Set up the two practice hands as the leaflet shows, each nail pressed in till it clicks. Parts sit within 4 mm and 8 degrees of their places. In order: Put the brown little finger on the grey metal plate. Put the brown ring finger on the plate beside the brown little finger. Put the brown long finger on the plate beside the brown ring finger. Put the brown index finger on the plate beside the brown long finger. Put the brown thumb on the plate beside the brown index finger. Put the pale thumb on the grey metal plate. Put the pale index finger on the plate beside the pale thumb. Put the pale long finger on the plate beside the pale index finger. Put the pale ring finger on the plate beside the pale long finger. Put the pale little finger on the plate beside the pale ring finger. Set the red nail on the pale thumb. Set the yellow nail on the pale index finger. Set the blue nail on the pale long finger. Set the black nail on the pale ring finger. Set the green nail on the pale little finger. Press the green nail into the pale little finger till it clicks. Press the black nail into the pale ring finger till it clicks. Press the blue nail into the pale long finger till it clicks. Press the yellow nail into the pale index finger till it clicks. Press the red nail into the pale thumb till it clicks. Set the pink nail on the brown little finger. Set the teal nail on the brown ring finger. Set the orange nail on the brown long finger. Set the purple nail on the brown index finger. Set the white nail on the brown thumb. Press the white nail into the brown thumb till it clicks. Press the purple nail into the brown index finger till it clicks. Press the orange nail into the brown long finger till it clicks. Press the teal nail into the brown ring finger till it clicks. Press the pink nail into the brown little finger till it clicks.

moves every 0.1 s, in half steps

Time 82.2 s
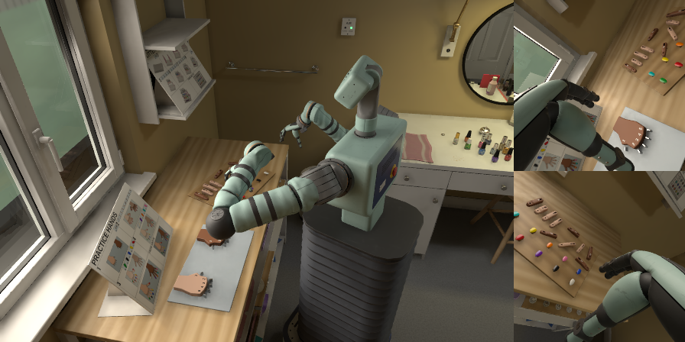C535 R532721623500600500419500558081t513490603i518589604m503590605e606725620 L478713535500600500581500442080t513510603i518411604m503410605e470684453

R501498499 L501496499
L500490494501502501500
L498480487503504503500
L494468479503506505500
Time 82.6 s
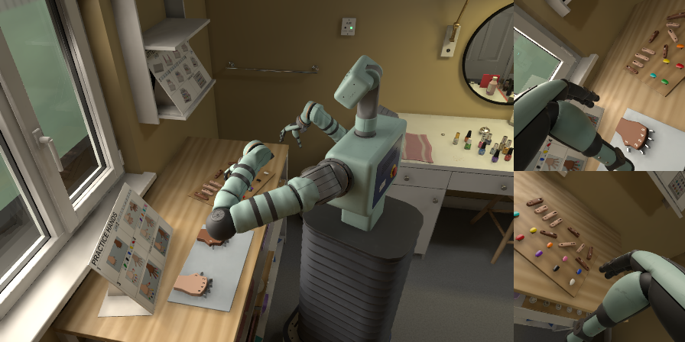C535 R532721623500600500419500558081t513490603i518589604m503590605e606725620 L477710533499600502580502440080t513510603i518411604m503410605e470683451

L490454469505508507500
L491452471505510507500e515514468
L496464480503508505500e520594510
L498472485502504504500e534666573
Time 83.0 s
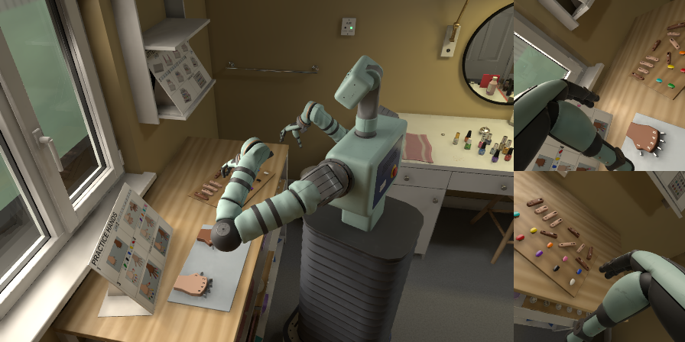C535 R532721622500600500419500558081t513490603i518589604m503590605e606725620 L475701528495600505576507435080t513510603i518411604m503410605e473689446

R501496501 L492474482503502503500e552672605
L488478484503504503500e542604580
L489476485500504506500e508520518
L492470479502504507500e481450446
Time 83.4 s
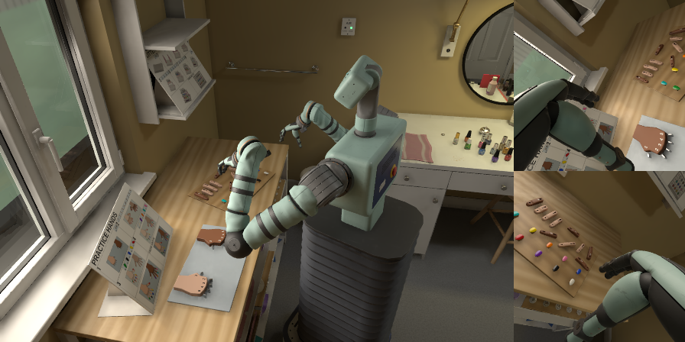C535 R532721623500600500419500558081t513490603i518589604m503590605e606725620 L472696524493599508574510433080t513510603i518411604m503410605e481712460

L489458467505506507500e474380373
L488448462506510508500e494330337
L488440462510512509500e522376378
L486428456512514511500
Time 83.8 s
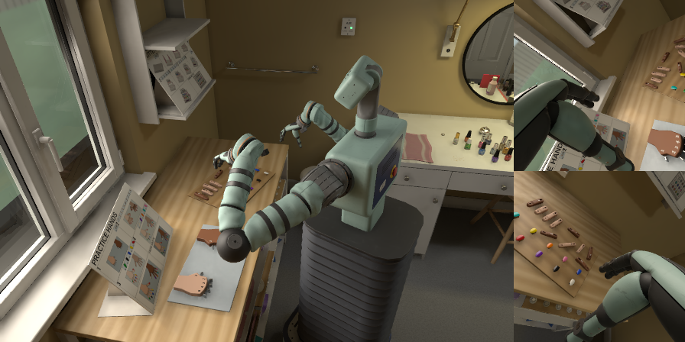C535 R532721622500600500419500558081t513490603i518589604m503590605e606725620 L469684516486598514567519429080t513510603i518411604m503410605e480683432

L480420450512516511500
L475418446513518509500e520524483
L474418445513516509500e512522492
L477420445513516509500e505508497
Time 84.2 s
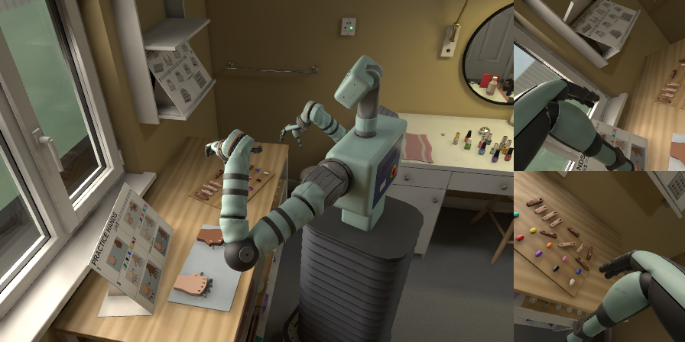C535 R532721623500600500419500558081t513490603i518589604m503590605e606725620 L463666505482595526556532423080t513510603i518411604m503410605e485686426

L478422446512516511500
L482432454510512509500
L486442464509510505500
L491458474506508502500e493492507
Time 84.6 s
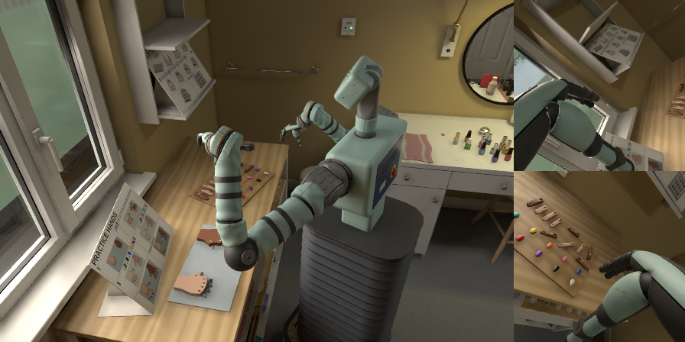C535 R532721622500600500419500558081t513490603i518589604m503590605e606725620 L459652495480591535546541421080t513510603i518411604m503410605e485685425

L495472482503504503500e493498507
Le497498503
L501494499
hold
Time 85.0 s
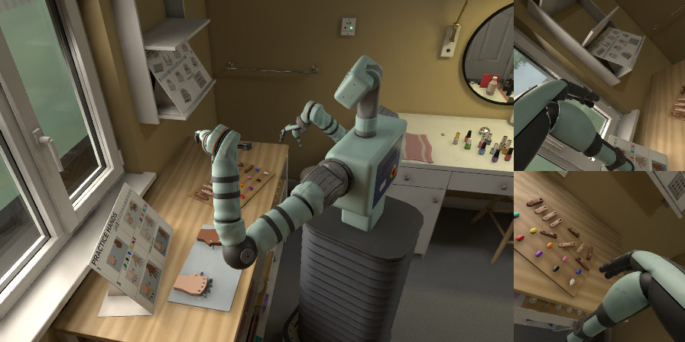C535 R532721622500600500419500558081t513490603i518589604m503590605e606725620 L458650494479591536545542421080t513510603i518411604m503410605e484684426

R503498500
L504498501501500501500
hold
R503504500e511488521 L503504500500500500500e514492478
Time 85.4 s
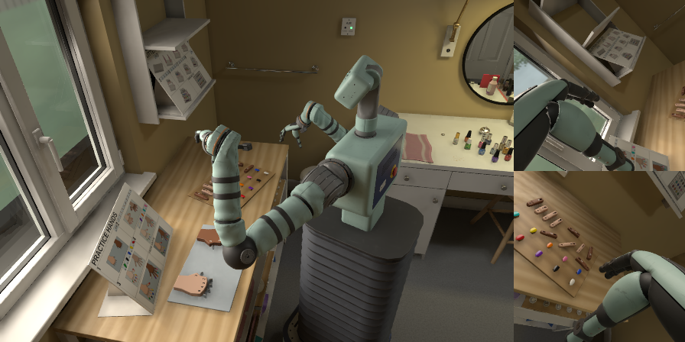C535 R532721622500600500419500558081t513490603i518589604m503590605e606725620 L458650494479590537545543421080t513510603i518411604m503410605e484684427

R503518500e527472554 L501518501e532486451
R503534500e533468569 L501532501e537496450
R501546501e530470566 L501544501500500500500e532512461
R501550501e525472557 L501550501e524526473
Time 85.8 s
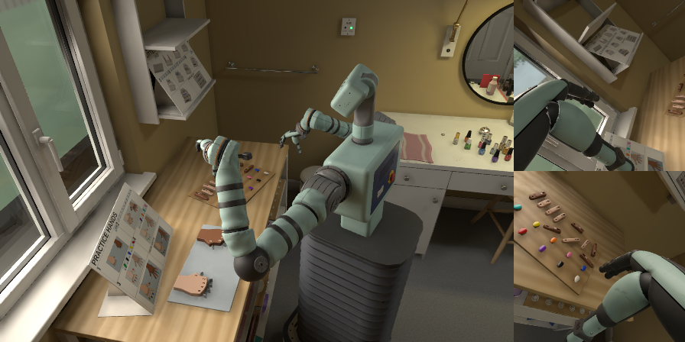C535 R532731622501600500419500558081t513490603i518589604m503590605e613719633 L458659494479591536545542421080t513510603i518411604m503410605e491685417

R501546501e518478546 L501546501e515530484
R503538500e511480539 L503538500e509530490
R503530500e505476537 L505532497e508528491
R503518500e501470535 L507520495e504520496
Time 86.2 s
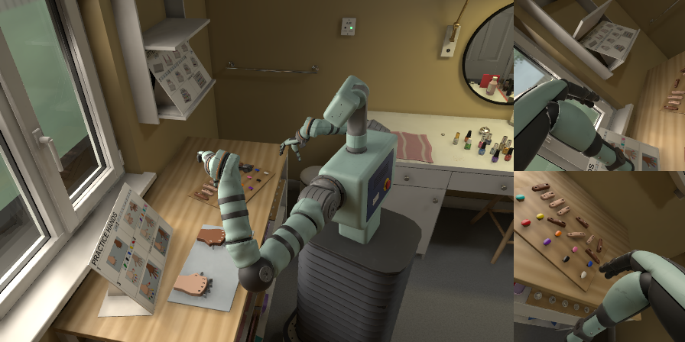C535 R532740622500600500419500558081t513490603i518589604m503590605e615714642 L458668494479591536545542421080t513510603i518411604m503410605e494692414

R504502498e500464524 Le504504496
Re502476510 L506496500
hold
hold
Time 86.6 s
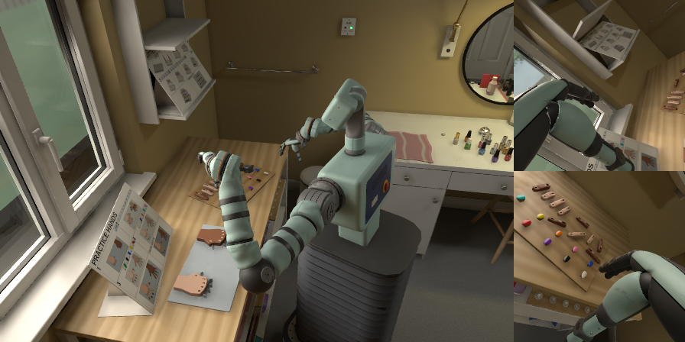C535 R532740622500600500419500558081t513490603i518589604m503590605e615709645 L459668494479591537545542421080t513510603i518411604m503410605e495692413

hold
L500498500 B501500501
B504502510
B510506525
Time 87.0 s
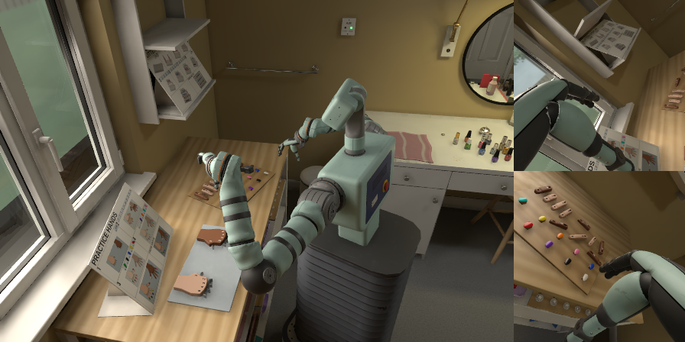C535 R529740622500600500417500556081t513490603i518589604m503590605e613709646 L458668492478591536547542422080t513510603i518411604m503410605e495692412

B516510541
B520512553
B524514561
B526516566
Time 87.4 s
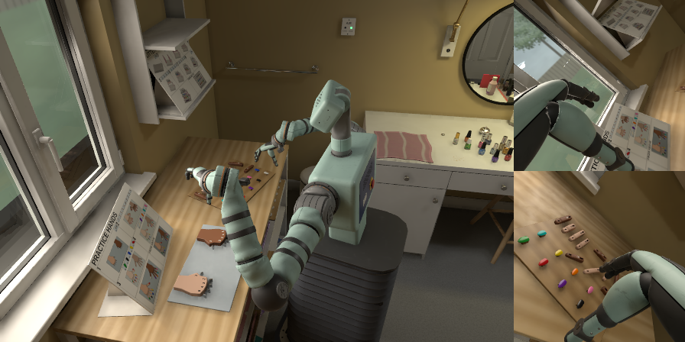C535 R500740611500600500409500541081t513490603i518589604m503590605e582709649 L452668471473591532559542431080t513510603i518411604m503410605e502692400

B525516565
B523514559
B519512550
B514509537
